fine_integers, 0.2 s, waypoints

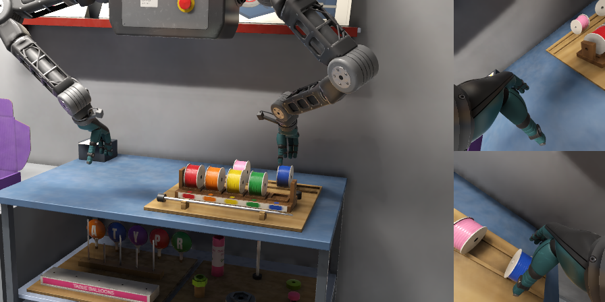R 337 -259 115, 0 0 -100, 100 1 0, 96, tips 15 -12 123, 21 106 124, 4 106 126, -13 106 122. L 30 272 134, 1 0 -100, -100 0 -1, 96, tips 15 12 123, 21 -106 124, 4 -106 125, -13 -107 122. Base. Camera -1411 -597 544, 93 29 -23, 30 -95 3
33738,-25905,11481,-22145,-22279,-42,9600,1533,-1206,12308,2141,10558,12428,384,10616,12554,-1283,10646,12161,3047,27244,13388,-22172,22180,-85,9600,1504,1200,12308,2111,-10566,12424,396,-10620,12530,-1255,-10689,12155,0,0,0

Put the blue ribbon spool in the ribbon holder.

33793,-25912,8731,-22154,-22278,-51,8171,1533,-106,12408,2141,9358,12528,384,9416,12554,-1283,9446,12161,3037,27265,13398,-22171,22180,-85,9600,1505,1198,12309,2111,-10565,12424,396,-10618,12530,-1255,-10689,12154,-5,-12,0
